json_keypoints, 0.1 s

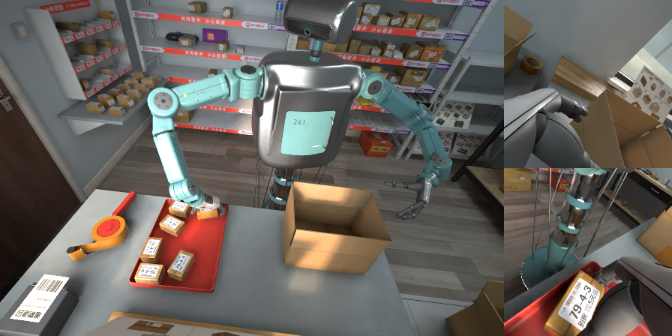R 258 -409 32, -19 -19 -96, -9 98 -18, 96, tips 15 -11 123, 21 105 124, 4 105 125. L 412 238 228, -14 -96 -26, -96 6 27, 96, tips 15 12 123, 21 -106 124, 4 -106 126. Base. Camera 864 -359 797, -74 15 -66, 14 99 6
{"right": {"points": [281.2, -386.2, 147.0, 263.1, -465.9, 41.8, 252.7, -352.2, 21.3], "thumb": [15.1, -11.3, 123.3], "index": [21.2, 105.1, 124.4], "middle": [4.1, 104.9, 125.4]}, "left": {"points": [428.9, 352.8, 258.9, 356.7, 241.8, 243.8, 468.1, 234.3, 212.2], "thumb": [15.0, 11.8, 123.2], "index": [21.2, -105.7, 124.2], "middle": [4.2, -106.1, 125.5]}, "base": [0.0, 0.0, 0.000]}

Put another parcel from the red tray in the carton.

{"right": {"points": [280.8, -385.8, 147.6, 263.1, -465.7, 42.4, 252.9, -352.0, 21.8], "thumb": [15.1, -8.3, 123.9], "index": [21.2, 103.6, 125.0], "middle": [4.0, 103.5, 125.4]}, "left": {"points": [429.1, 353.0, 259.0, 356.9, 242.0, 244.0, 468.3, 234.4, 212.4], "thumb": [15.1, 11.8, 123.3], "index": [21.1, -105.3, 124.4], "middle": [4.2, -106.3, 125.5]}, "base": [0.0, 0.2, 0.000]}
